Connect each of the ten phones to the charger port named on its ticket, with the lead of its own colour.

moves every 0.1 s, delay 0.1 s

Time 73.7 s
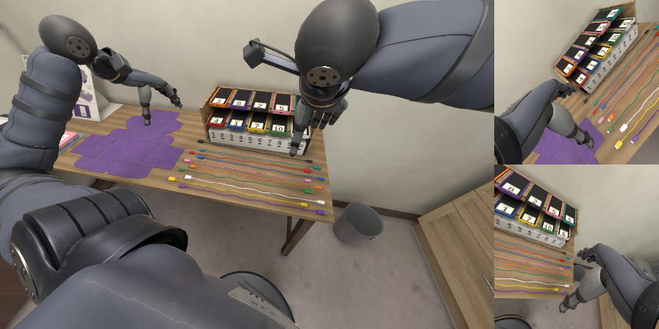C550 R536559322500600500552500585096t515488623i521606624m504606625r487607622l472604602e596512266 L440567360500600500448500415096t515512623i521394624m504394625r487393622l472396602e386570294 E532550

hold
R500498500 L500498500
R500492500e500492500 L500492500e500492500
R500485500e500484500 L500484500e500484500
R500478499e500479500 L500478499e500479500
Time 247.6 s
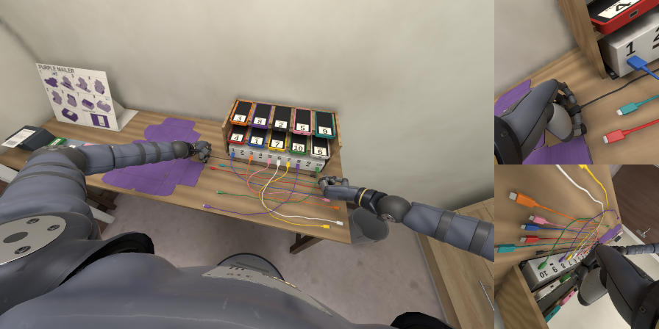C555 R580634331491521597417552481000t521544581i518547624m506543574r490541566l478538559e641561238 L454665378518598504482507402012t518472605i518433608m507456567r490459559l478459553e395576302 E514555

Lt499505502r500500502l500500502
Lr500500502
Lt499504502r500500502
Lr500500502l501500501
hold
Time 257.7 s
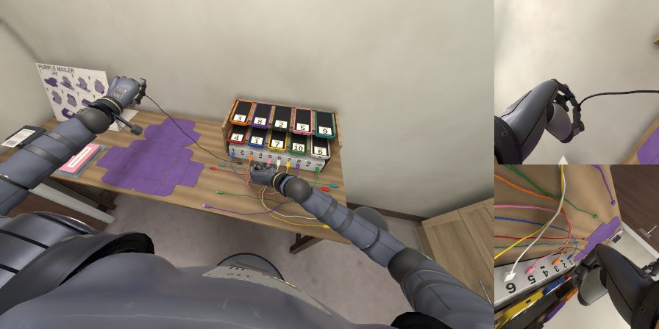C555 R517634345491521597417553481000t521544581i518547624m506543574r490541566l478538559e602612255 L403585394491555583454572448004t517467606i519439607m507455565r490458558l478459553e374573265 E514555

L476454505511511489500t500499499
L477455504511511489500
L477454504511511488500r500500501
L477455504510511487500
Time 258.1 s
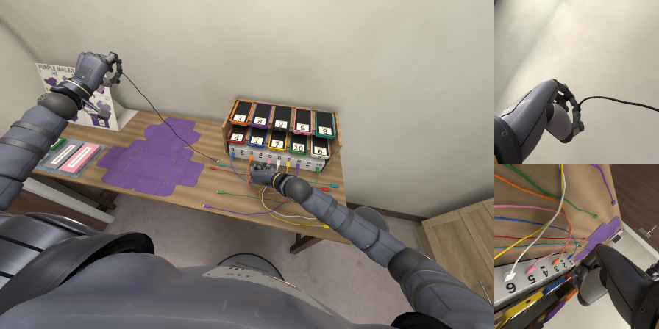C555 R517634345491521597417553481000t521544581i518547624m506543574r490541566l478538559e602612254 L394567396510542590459584465004t516467606i518439607m507455565r490458557l478459552e375574267 E514555

L477454505509511487500
L478455505509511487500
L479458504508510488500
L482463503506509489500
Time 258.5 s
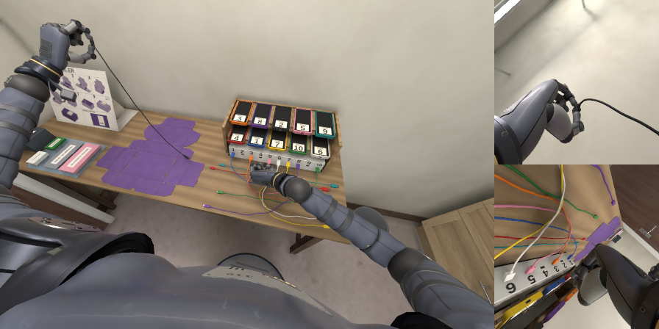C555 R517634345491521597417553481000t521544581i518547624m506543574r490541566l478538559e602612254 L385547398532526591472594483004t516467606i518439607m507455565r490458558l478459553e377571276 E514555

L486470503504506491500
L491480502503504494500
L496490501502502497500
hold
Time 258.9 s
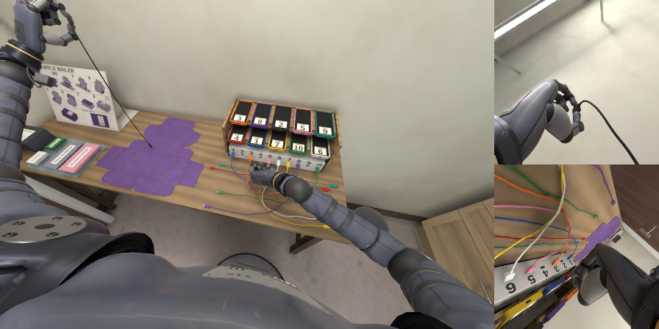C555 R517634344491521597417553481000t521544581i518547624m506543574r490541566l478538559e602612254 L379534399544514589483598493004t516467606i518439607m507455565r490458558l478459553e380567285 E514555

hold
hold
hold
hold
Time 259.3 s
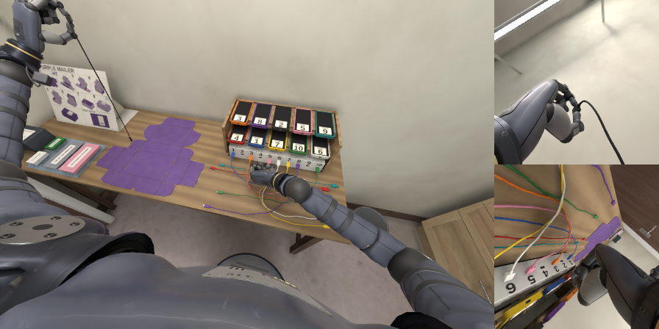C555 R517634345491521597417553481000t521544581i518547624m506543574r490541566l478538559e602612254 L379534399544514589484598493004t516467606i518439607m507455565r490458558l478459553e380567285 E514555

hold
hold
hold
hold
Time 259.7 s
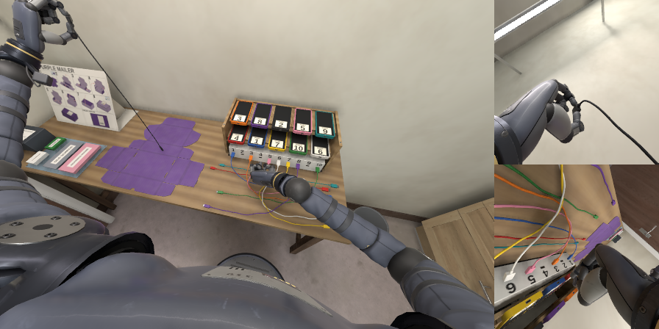C555 R517634345491521597417553481000t521544581i518547624m506543574r490541566l478538559e602612254 L379534399544514589484598493004t516467606i518439607m507455565r490458558l478459553e380567285 E514555

hold
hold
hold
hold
